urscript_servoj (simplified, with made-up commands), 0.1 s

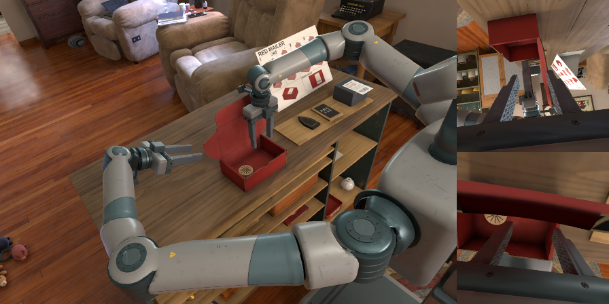R joints 107 15 -106 90 -74 78 -109, 620 -17 116, 0 0 -100, 0 -100 0, 72. L joints 88 58 -85 80 149 -71 102, 656 260 204, 0 -89 -45, 100 0 0, 51. Torso joints 587. Base. Camera -42 589 863, 62 -42 -66, -63 -77 -10
right: servoj([1.8641, 0.2661, -1.8572, 1.5734, -1.2872, 1.3667, -1.8994])
right: rq_move(111)
left: servoj([1.5274, 1.0072, -1.4918, 1.3903, 2.5995, -1.2470, 1.7788])
left: rq_move(154)
set_torso([0.587])
set_base([0.000, 0.000, 0.0000])

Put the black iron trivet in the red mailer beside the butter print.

right: servoj([1.8701, 0.4196, -1.8716, 1.6567, -1.3152, 1.3768, -1.9738])
set_base([0.000, 0.000, -0.0002])
